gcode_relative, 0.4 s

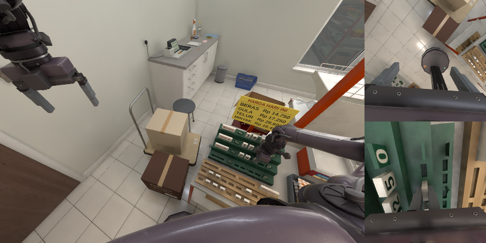R 343 -553 99, 0 0 -100, -76 65 0, 11. L 475 227 596, 0 0 -100, 0 -100 0, 110. Base. Head -14 48. Camera 132 -21 827, 65 -16 -74, -24 -97 0

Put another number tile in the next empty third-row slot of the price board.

T1 G91 G1 X-0.3 Y0.1 Z-2.6 A0.1 B0.1 C0.3 S0.0
